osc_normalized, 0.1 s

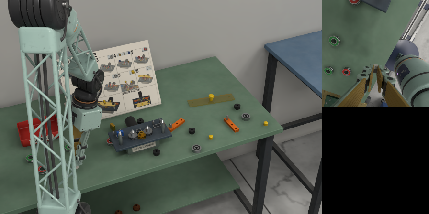R 384 -107 110, -6 27 -96, -96 -27 -1, 11. Base. Camera -893 1 1298, 75 -26 -61, -36 -93 -4

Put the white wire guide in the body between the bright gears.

[0.044, -0.115, 0.078, 0.003, -0.005, -0.026, 1.00, 0.000, 0.000, 0.000]
